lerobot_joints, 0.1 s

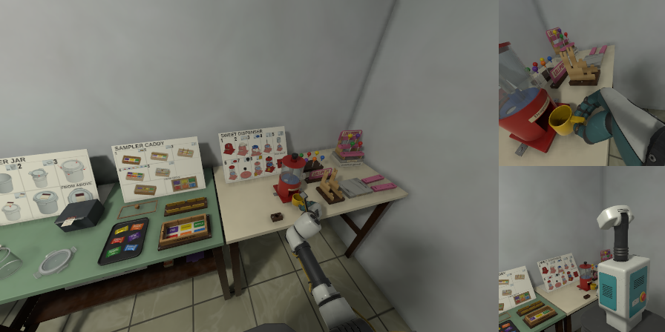R joints 6 16 85 -32 -50 125, 539 -433 47, 78 2 -62, 1 -100 -1, 9, tips 15 33 124, 24 57 125, 6 57 125, -10 43 56, -22 41 51. Torso joints 364. Base. Camera 89 -28 681, 78 -22 -59, -27 -96 0
{"j1.pos": 6.4, "j2.pos": 16.1, "j3.pos": 85.5, "j4.pos": -32.4, "j5.pos": -50.1, "j6.pos": 124.8, "grip.pos": 9, "thumb_x.pos": 15.2, "thumb_y.pos": 33.2, "thumb_z.pos": 123.9, "index_x.pos": 24.3, "index_y.pos": 57.4, "index_z.pos": 125.0, "middle_x.pos": 5.7, "middle_y.pos": 57.2, "middle_z.pos": 125.1, "ring_x.pos": -10.0, "ring_y.pos": 43.1, "ring_z.pos": 55.6, "little_x.pos": -22.0, "little_y.pos": 41.4, "little_z.pos": 50.7, "t1.pos": 363.7, "forward.pos": 0.0, "left.pos": 0.0, "turn_left.pos": 0.0}

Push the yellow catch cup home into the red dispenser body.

{"j1.pos": 6.8, "j2.pos": 16.0, "j3.pos": 84.6, "j4.pos": -32.9, "j5.pos": -49.5, "j6.pos": 125.2, "grip.pos": 0, "thumb_x.pos": 17.1, "thumb_y.pos": 49.3, "thumb_z.pos": 118.5, "index_x.pos": 22.7, "index_y.pos": 49.5, "index_z.pos": 122.2, "middle_x.pos": 5.4, "middle_y.pos": 49.1, "middle_z.pos": 121.4, "ring_x.pos": -10.2, "ring_y.pos": 43.4, "ring_z.pos": 55.5, "little_x.pos": -21.6, "little_y.pos": 41.4, "little_z.pos": 50.6, "t1.pos": 363.8, "forward.pos": 0.1, "left.pos": 0.0, "turn_left.pos": 0.0}
